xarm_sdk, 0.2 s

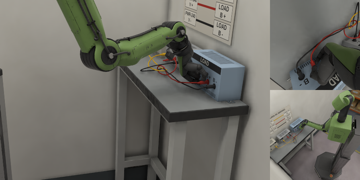R 587 -293 46, 50 -70 -51, 30 69 -66, 1, tips 19 35 106, 19 57 108, 7 45 63, -10 43 56. Base. Camera -393 -1028 460, 62 70 -36, 76 -65 4
arm.set_servo_cartesian([587.1, -292.5, 45.7, -127.7, 33.6, -167.5])
arm.set_gripper_position(7)
arm.move_thumb(18.7, 35.1, 105.8)
arm.move_index(18.5, 56.9, 107.9)
arm.move_middle(6.6, 44.9, 63.0)
arm.move_ring(-10.1, 42.8, 55.8)
base.move(0.0, 0.0, 0.0)

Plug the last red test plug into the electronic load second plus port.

arm.set_servo_cartesian([586.9, -291.2, 44.6, -127.7, 33.5, -167.5])
arm.set_gripper_position(1)
arm.move_thumb(18.7, 34.0, 105.8)
arm.move_index(18.5, 57.9, 107.9)
arm.move_middle(6.6, 44.9, 62.9)
arm.move_ring(-10.1, 42.8, 55.7)
base.move(-0.1, 0.0, 0.0)
